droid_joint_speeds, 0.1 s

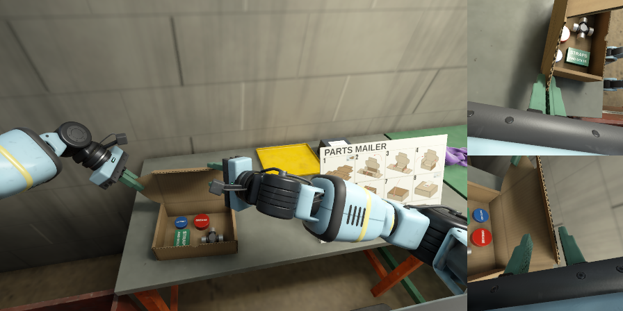R joints 63 36 -67 121 15 -55 -21, 508 -31 248, 76 51 -40, 49 -4 87, 40. L joints 92 32 -92 57 122 -71 -78, 585 186 164, -7 -56 -83, -100 8 3, 2. Torso joints 501. Base. Head -10 40. Camera 120 -15 635, 75 -13 -64, -17 -98 0

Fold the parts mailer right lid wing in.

[0.45, 0.31, 0.20, -0.17, 1.86, -0.23, -0.22, 0.63, -0.02, 0.03, 0.02, 0.03, 0.00, 0.04, -0.03, 1.00, 0.000, 0.000, 0.000, 0.00, 0.00, 0.00]
